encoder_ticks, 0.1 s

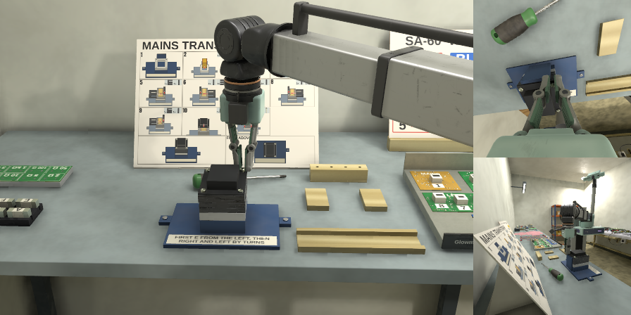R joints 46 92 174 174 0 -93 52, 609 -582 104, 0 0 -100, -99 15 0, 8. Torso joints 608. Base. Camera 566 285 505, 6 -91 -41, -100 -6 -2
2573,3099,174,174,2048,995,2643,8,608,0,0,2048

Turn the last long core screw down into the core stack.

2575,3099,171,171,2049,995,3045,0,608,0,0,2048
